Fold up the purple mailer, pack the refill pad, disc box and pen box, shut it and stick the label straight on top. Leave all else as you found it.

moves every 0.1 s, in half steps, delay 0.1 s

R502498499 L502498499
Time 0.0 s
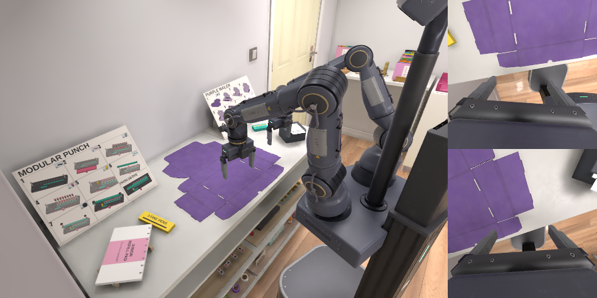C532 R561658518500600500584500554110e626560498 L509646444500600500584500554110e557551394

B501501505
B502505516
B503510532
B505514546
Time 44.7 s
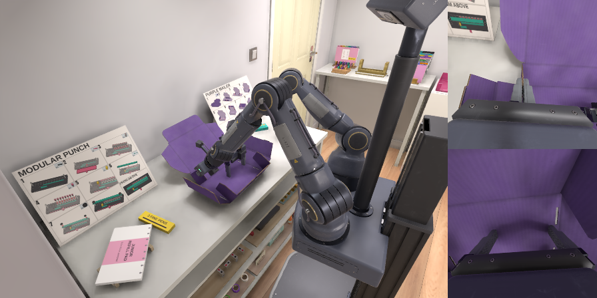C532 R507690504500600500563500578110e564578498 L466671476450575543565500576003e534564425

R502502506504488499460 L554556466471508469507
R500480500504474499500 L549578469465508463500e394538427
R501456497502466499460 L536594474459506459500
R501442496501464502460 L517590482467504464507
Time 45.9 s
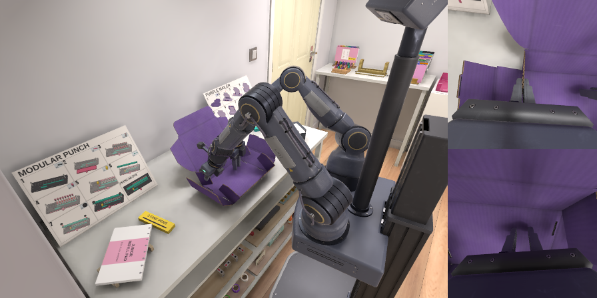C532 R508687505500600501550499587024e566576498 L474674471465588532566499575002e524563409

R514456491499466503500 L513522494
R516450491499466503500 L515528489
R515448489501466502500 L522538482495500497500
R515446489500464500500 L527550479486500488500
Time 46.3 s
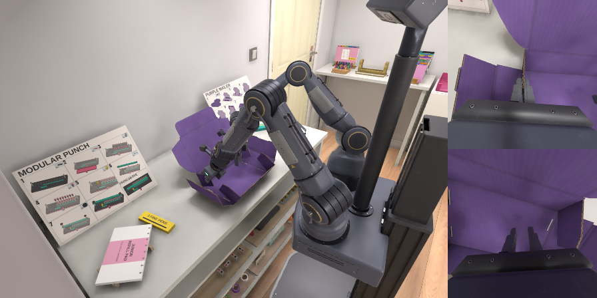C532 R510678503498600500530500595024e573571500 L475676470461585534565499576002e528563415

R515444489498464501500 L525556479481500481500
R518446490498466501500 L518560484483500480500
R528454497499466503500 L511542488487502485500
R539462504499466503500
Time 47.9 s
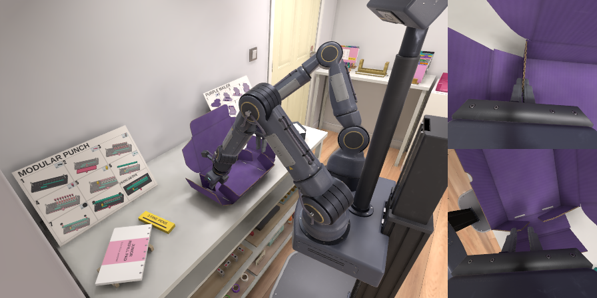C532 R538665508495600494439502579024e603559510 L479683467468590528566500575002e524566414

R497526505
R487528513
R475524521503500501500 L503518495
R471526522 L503522495498498501500
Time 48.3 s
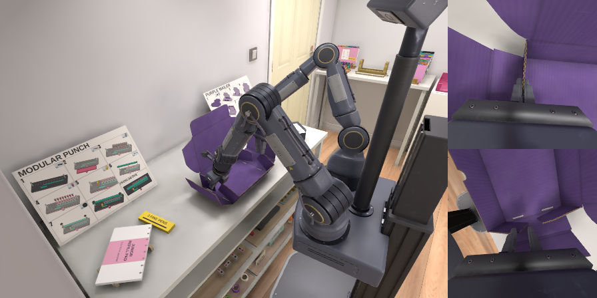C532 R536669510495600494439502579023e599561512 L479683467468590528566500575002e523566414

R474528517 L504526494504498505500
R481526513 L506528494504500505500
R488520508 L506524494501500504500
R493510504 L504520494498500501500
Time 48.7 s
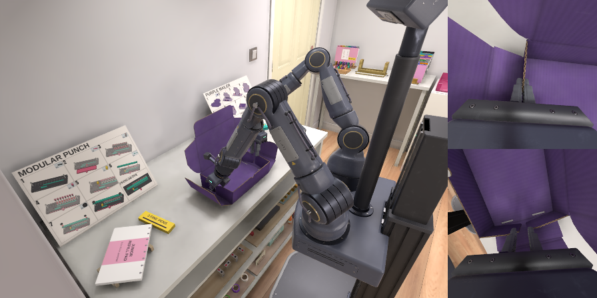C532 R530674514495600495439501579023e593565514 L479685467463587533566500576002e531565423

R497508503 L504518494497498499500
hold
hold
L501494497500500500500
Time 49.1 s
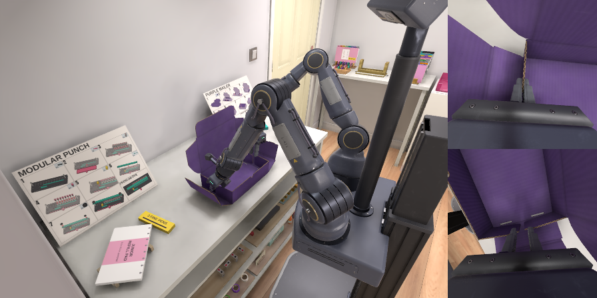C532 R530675514495600495439501579023e592566515 L479685467461586534566500575002e533566426

hold
hold
hold
hold
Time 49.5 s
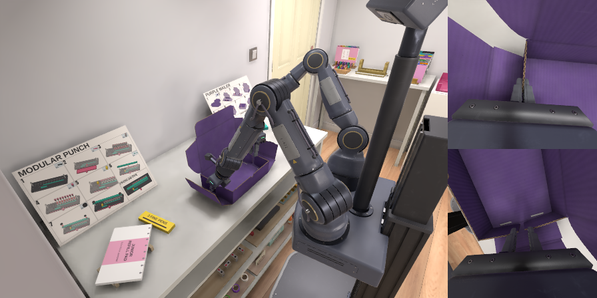C532 R529675515495600495439501579023e592566514 L479685466462586533566500575002e532565425

hold
hold
L503492497500500500500
hold
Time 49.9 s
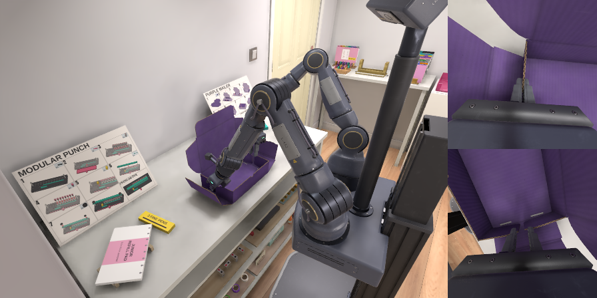C532 R529675515495600495439500579023e592566514 L479684466461586533566500575002e533565425

L502496499
hold
L502500499502500499516
L501506502
hold
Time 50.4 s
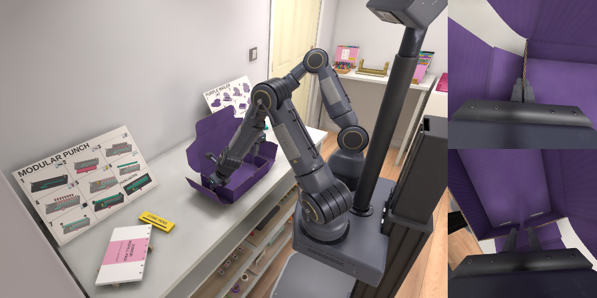C532 R529675515495600496439500579023e592566514 L479684466461586533565501576002e533565424

hold
L501498497
L503492495495498497500
L504478494489498493482
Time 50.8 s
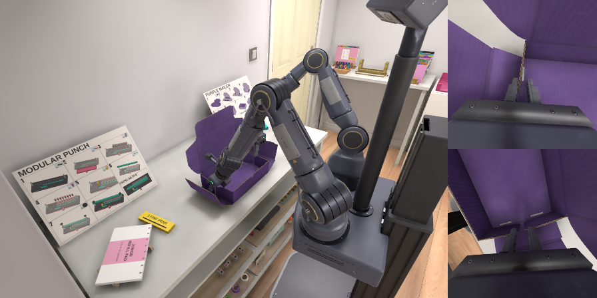C532 R529675515495600496439500579023e592566514 L480684466462587532565501576018e533565425

L506450494486500490500
L508418491486500490500
L510396491486500490500
L510392491484500490500
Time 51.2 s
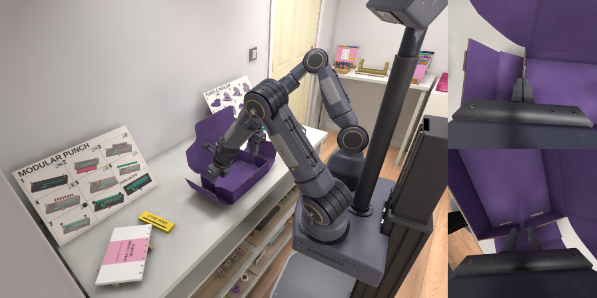C532 R529675515495600496439500579023e592566514 L480674465467591525565503576001e527561408

L495418472484500489500
L471454444486498488500
L450484424486498490500
L442506420486500490500
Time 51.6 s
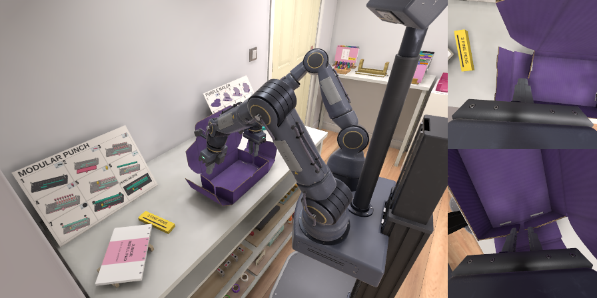C532 R529675515495600496439500579023e592566514 L477656456475596513565507576000e528558394

L441524422484500490500
L444540432484498490500
L462562454485498492500
L485588480485500492500
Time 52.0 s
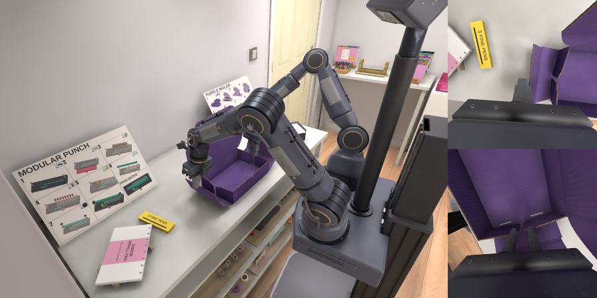C532 R529675515495600496439500579023e592566514 L464663441482598502565510575000e522561392

L499590496487500492500
L502576499486500490500
L502548499489500493500
L502518499
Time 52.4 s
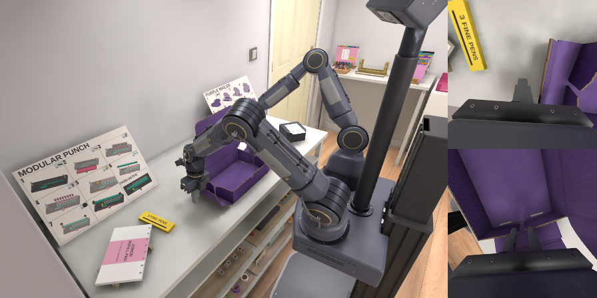C532 R529675515495600496439500579023e592566514 L463681440490599491566513574000e512571401

hold
hold
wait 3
L501500502
hold
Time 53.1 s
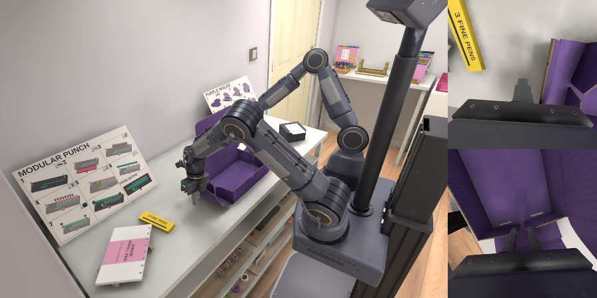C532 R529675515495600496439500579023e592566514 L463682440490599490566514574000e511572403

hold
L506502504501498497500
L529508531509496489500
L552510555518496479540
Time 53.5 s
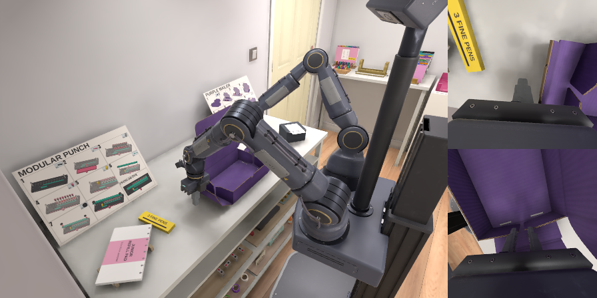C532 R529675515495600496439500579023e592566514 L464682440490599491566513574000e511573403

L553488554526498477540
L540462539525500479540
L534460533515500487540
L530468528504500494540
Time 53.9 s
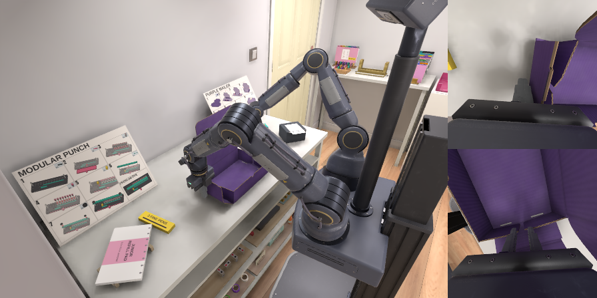C532 R529675515495600496439500579023e592566514 L473679450506600507565491576003e509573398

L519458513500500500540
L508446499500500500540
L506456500503500497539
L509476508506500494500
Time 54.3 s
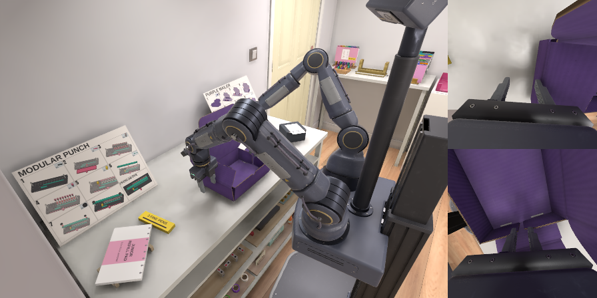C532 R529675515495600496439500579023e593566514 L477672454508599509565488575054e513569397

L515500514510500492500
L523514524513500489487
L530526532518500490500
L532528540520498496469
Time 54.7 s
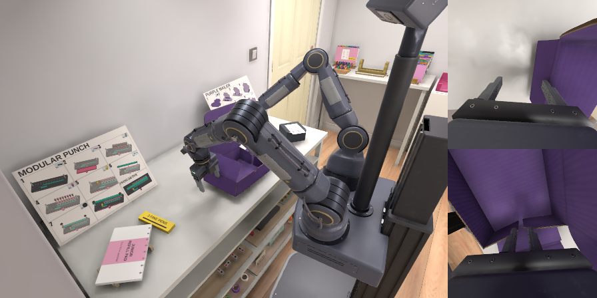C532 R529674515495600496439500579023e593566514 L479669456514598515563480575085e512569395

L526522536516496505500
L521516533513496515474
L517516526507494523500
L514522523503494528500
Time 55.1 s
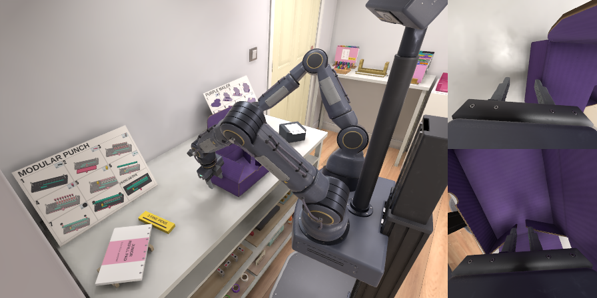C532 R529675515495600496439500579024e592566514 L485674464510596527563473573049e512570395

L504524513501494529500
L496526506501496529500
L491526499505496528500
L492524496506498525496
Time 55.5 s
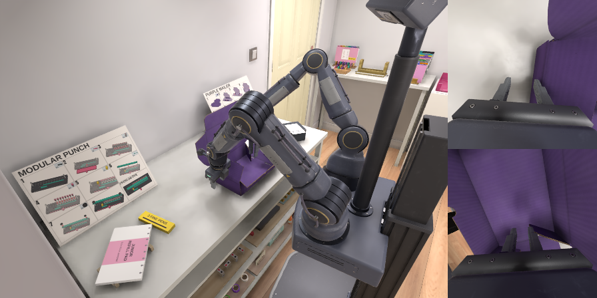C532 R529675515495600496439500579024e592566514 L485679467489595529564485575049e518566403

L491516497506498523500
L492508496502498525491
L497512499496498527500
L499516504490500526479
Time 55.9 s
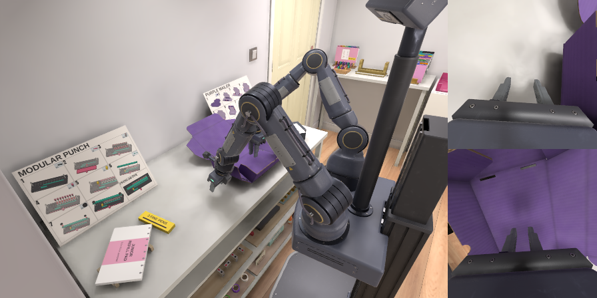C532 R529676515495600495439501579024e592566515 L483683467472590532565494576049e526564414

L496512499485500524500
L491504490485500518473
L489500487489500512500
L491500486494498506500
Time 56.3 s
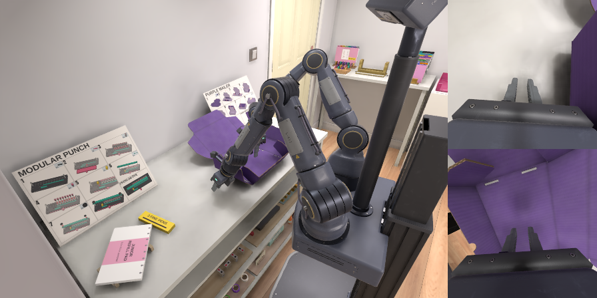C532 R529676515495600495439501579024e592566515 L482686467457587524565512575013e542566434

L494498487
L494498489500500500500
L498500492504500494500
L501502497511500490500
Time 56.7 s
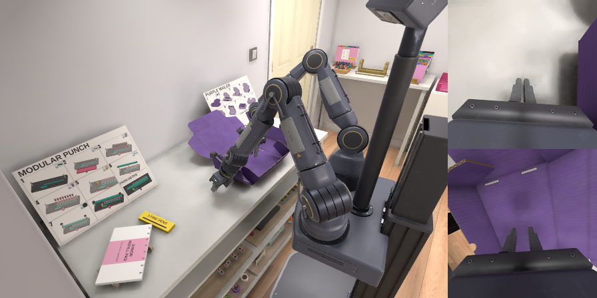C532 R529676515495600495439501579024e592566515 L480686464455586521564515575005e543567435

L503500503517500486500
L506498504517500486500
L503496501510500492500
hold
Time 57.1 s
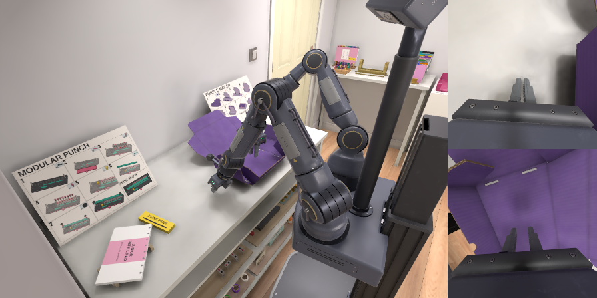C532 R529676515495600495439501579024e592566515 L481686465462588530565502576005e533565425

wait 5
L501500497
hold
hold
hold
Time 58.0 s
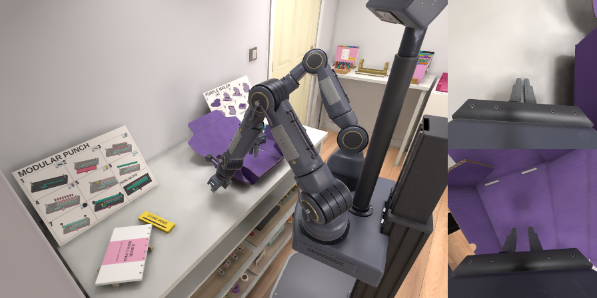C532 R529676515495600495439501579024e592566515 L481686465463588531565500576005e531565423

L501504497500500500497
L501512497499500503500
L501516497
L502516499
L502516499
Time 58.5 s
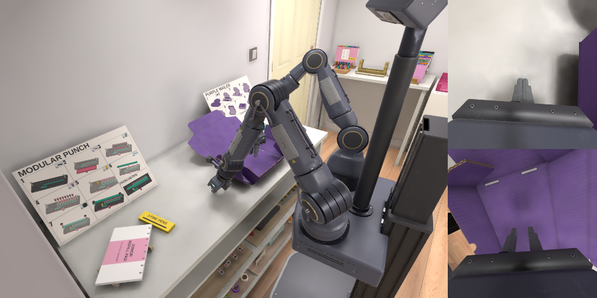C532 R529676515495600495439501579024e592566515 L481688465462587531565501576000e532567427

L499514498
hold
L499508498
hold
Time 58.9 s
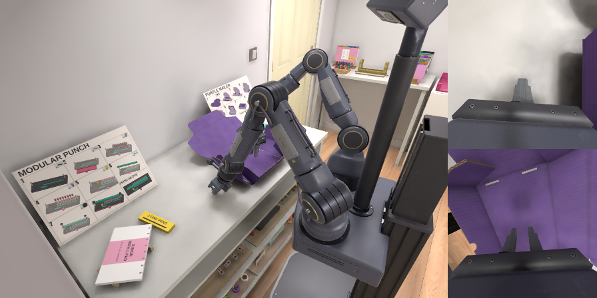C532 R530676515495600495439501579024e592566515 L481690465462587531565501576000e531568429

hold
L500518500
L501526497
hold
L499528498
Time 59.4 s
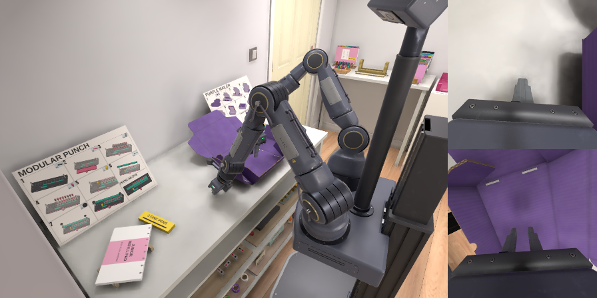C532 R530676514495600495439501579024e592566515 L481690465461587532565501576000e531568429

hold
hold
L499530498
L499534498
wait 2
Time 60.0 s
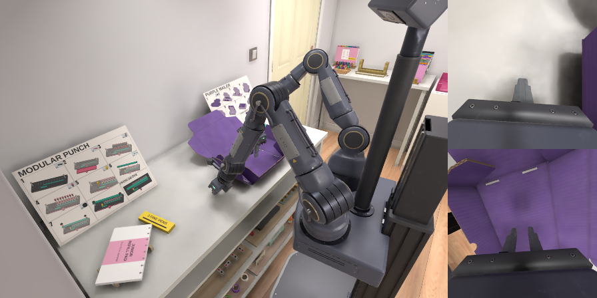C532 R530676514495600495439501579024e592566515 L481690465461586532565501576000e532568429

hold
hold
L500536500
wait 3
R499488509500516494527 L499510498
R498474520498530488500 L499478498496502495500
R500460527499536485500 L501436497492514496500
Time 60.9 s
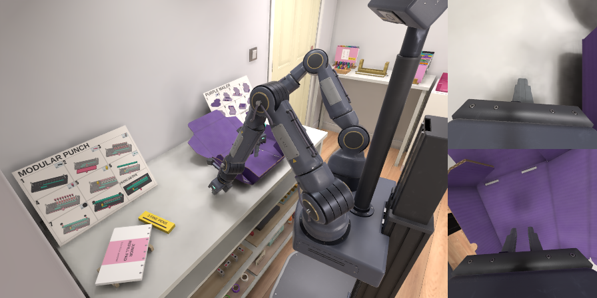C532 R530675515497600496443502582024e592566514 L481690465462587531565501576000e532568429

R506452530499536485500 L503400497491526497500
R506450532499536485500 L501386496489532497500
R504458537499536485500 L501388496487532498500
R504464545499536485500 L508388506487534498500
